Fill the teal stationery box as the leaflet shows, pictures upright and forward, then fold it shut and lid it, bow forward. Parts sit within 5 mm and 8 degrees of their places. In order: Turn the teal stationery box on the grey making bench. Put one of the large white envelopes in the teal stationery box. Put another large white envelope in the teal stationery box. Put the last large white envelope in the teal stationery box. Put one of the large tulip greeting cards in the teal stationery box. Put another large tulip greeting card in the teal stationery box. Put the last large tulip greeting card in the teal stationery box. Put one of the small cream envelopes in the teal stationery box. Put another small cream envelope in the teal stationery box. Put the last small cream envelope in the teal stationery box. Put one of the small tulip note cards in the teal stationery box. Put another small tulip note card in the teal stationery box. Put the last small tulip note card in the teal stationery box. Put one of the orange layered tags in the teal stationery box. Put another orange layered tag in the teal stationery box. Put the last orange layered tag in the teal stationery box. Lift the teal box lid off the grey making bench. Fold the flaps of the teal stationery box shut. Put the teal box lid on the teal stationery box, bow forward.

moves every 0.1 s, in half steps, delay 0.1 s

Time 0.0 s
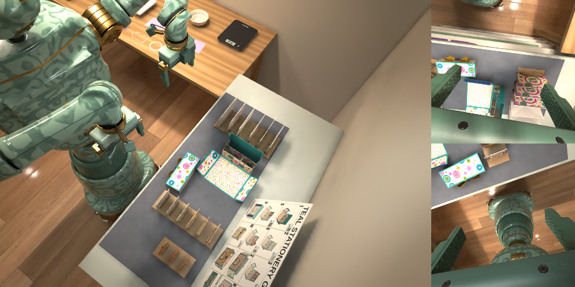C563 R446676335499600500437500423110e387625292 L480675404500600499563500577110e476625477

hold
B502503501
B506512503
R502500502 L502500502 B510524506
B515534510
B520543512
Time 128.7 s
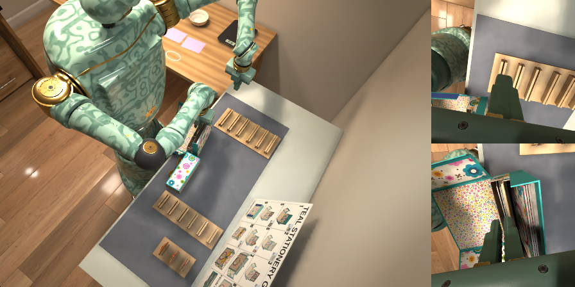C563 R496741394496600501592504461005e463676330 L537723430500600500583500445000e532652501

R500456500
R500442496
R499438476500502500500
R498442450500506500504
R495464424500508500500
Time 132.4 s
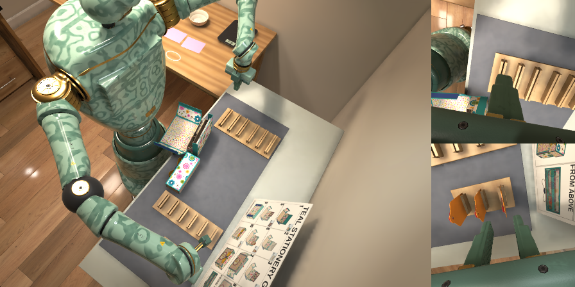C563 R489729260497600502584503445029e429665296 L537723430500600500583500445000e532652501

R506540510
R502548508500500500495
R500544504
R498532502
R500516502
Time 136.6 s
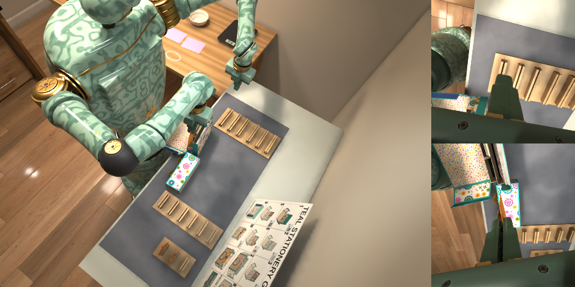C563 R491706372491599490592504460003e454649318 L537723430500600500583500445000e533652501

R502500560
R501500536
R499500516
hold
hold
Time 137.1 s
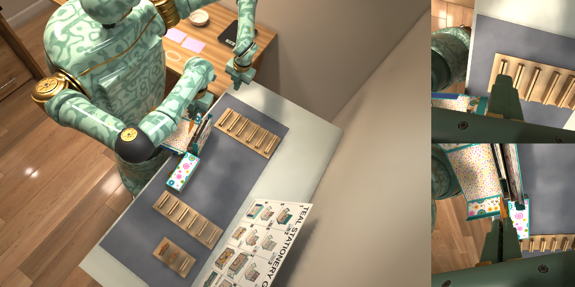C563 R492706382491599490592504460003e459650324 L537723430500600500583500445000e532652501

R500512500
R500528498
R502550496
R502568494
R502574496
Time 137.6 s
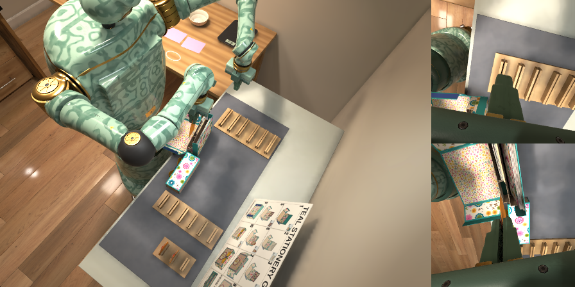C563 R492716381491599490592505460003e460657323 L537723430500600500583500445000e532652501

R502570496
R502554498
R502536500
R502524502502500498500
R500518502504500498500
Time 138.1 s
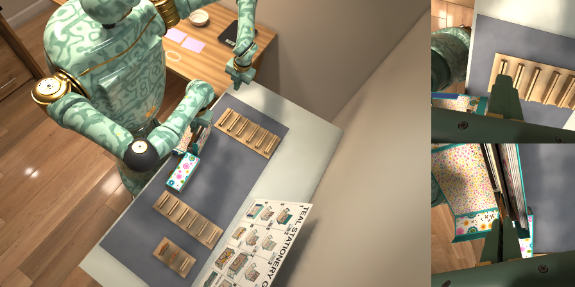C563 R493730381491599491592504460003e460666323 L537723430500600500583500445000e532652501

R496526496510500496500
R492536490514502493500
R494540488512502492500
R498538492508500496500
R498530498
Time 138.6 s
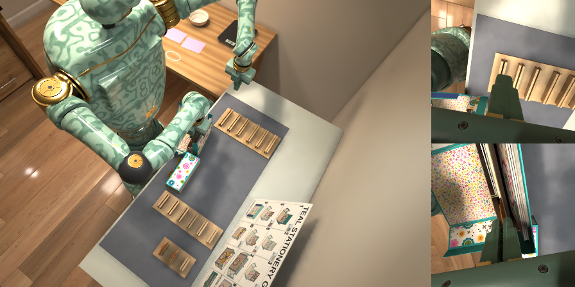C563 R492739379496600501592504460003e455675317 L537723430500600500583500445000e532652501

R498520500
R498510500
hold
hold
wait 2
R500498500500500500510
